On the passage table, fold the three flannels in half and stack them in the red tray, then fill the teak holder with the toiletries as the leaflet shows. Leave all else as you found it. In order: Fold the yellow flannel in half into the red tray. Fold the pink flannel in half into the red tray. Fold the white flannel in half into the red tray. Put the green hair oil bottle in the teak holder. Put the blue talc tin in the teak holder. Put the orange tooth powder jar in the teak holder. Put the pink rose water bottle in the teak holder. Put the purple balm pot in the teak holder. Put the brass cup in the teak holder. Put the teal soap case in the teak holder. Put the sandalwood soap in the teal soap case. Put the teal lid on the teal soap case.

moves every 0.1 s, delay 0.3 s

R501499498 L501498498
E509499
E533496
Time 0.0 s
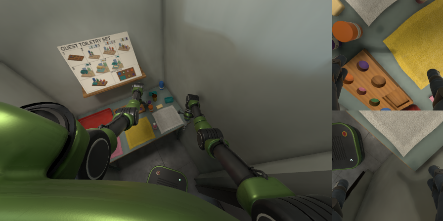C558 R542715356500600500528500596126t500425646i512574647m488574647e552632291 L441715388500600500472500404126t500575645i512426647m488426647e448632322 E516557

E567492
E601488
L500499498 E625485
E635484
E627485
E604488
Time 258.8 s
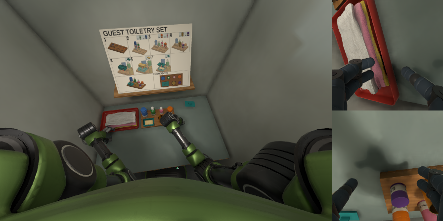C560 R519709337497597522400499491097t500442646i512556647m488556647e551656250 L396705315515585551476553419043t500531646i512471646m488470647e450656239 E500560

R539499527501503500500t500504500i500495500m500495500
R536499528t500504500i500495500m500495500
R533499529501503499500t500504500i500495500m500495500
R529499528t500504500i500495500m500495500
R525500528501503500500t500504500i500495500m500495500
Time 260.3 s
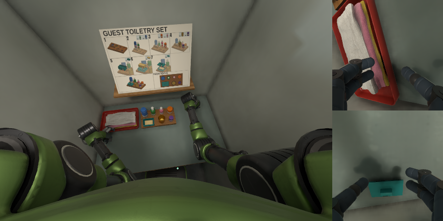C560 R555711377500597524400500501059t500460646i512537646m488537647e550649279 L396705315515585551476553418043t500531646i512471646m488470647e450656238 E500560

R503501518t500503500i500498500m500498500
R502501509t500506499i500495499m500495499
Rt500502500i500499500m500498500
R501499500t500501500m500499500
Rt500498500m500501500
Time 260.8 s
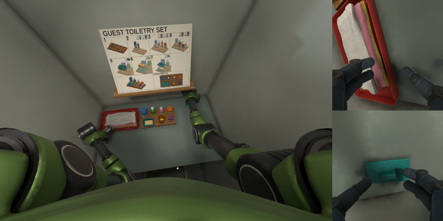C560 R558713392501597524400500503050t500466646i512533647m488533647e549641295 L396705315515585551476553418043t500531646i512471646m488470647e450656238 E500560

Rt500499500m500501500
hold
R500499499500499500500
R500500499500498500500
R500500499500496499500t500504500i500497500m500497500
R500500500500494498500t500500501i500500501m500500501
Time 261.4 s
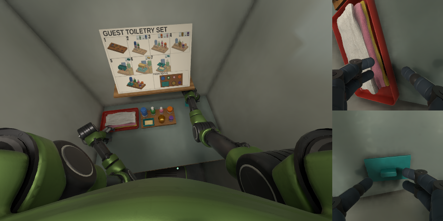C560 R558713393501597524400500503047t500467645i512532646m488532646e549640296 L396704315515585551476553419043t500531646i512471646m488470647e450656238 E500560

R500499500499491498500t500503500i500497500m500497500
R500500500499490498500t500501500i500499500m500499500
R501500499498488498500t500501500
R501501500498486497500
R501500500498484496500
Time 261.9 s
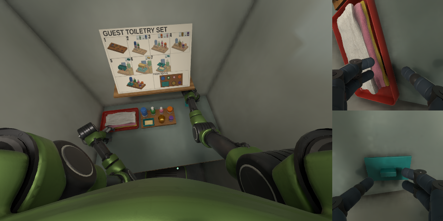C560 R558713393501597524400502497045t500468646i512531647m488531647e549641296 L396704315515585551476553419043t500531646i512471646m488470647e450656238 E500560

R500500500498483496500
R500500500498482496500
R500500500498481496500t500501500i500499500
R501500500498480496500m500499500
R501500500498479496500
